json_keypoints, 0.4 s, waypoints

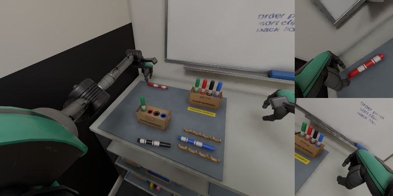R 603 -76 141, 27 20 -94, 93 19 31, 18, tips 15 24 124, 15 70 125, 6 44 74, -10 41 66, -21 39 59. L 683 486 59, 0 0 -100, -99 -17 0, 18, tips 15 -24 124, 15 -70 125, 6 -43 75, -10 -40 66, -21 -39 59. Base. Head 36 34. Camera 131 52 495, 59 49 -65, 59 -81 -8
{"right": {"points": [570.7, -99.8, 254.5, 585.2, -80.0, 135.5, 621.0, -72.6, 147.3], "thumb": [15.0, 23.5, 124.2], "index": [15.0, 70.1, 125.5], "middle": [6.4, 43.7, 74.3], "ring": [-9.6, 40.5, 65.8], "little": [-21.0, 39.0, 59.5]}, "left": {"points": [683.1, 486.5, 179.5, 664.5, 482.9, 59.5, 701.5, 489.2, 59.5], "thumb": [14.8, -23.9, 124.2], "index": [15.2, -69.7, 125.5], "middle": [6.1, -43.2, 74.7], "ring": [-9.9, -40.1, 65.9], "little": [-21.5, -39.4, 59.2]}, "base": [0.0, 0.0, 0.000], "head": [0.633, 0.596]}

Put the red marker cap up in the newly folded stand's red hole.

{"right": {"points": [570.7, -99.9, 254.5, 585.2, -80.1, 135.5, 620.9, -72.7, 147.3], "thumb": [14.7, 22.7, 124.2], "index": [14.5, 70.5, 125.2], "middle": [6.3, 43.8, 74.6], "ring": [-9.7, 40.4, 64.9], "little": [-20.8, 38.9, 59.5]}, "left": {"points": [683.0, 486.0, 142.0, 664.4, 482.3, 22.0, 701.3, 488.7, 21.9], "thumb": [15.0, -23.7, 124.2], "index": [15.3, -69.9, 125.0], "middle": [6.0, -43.2, 74.8], "ring": [-9.9, -40.1, 65.8], "little": [-21.3, -39.4, 59.3]}}
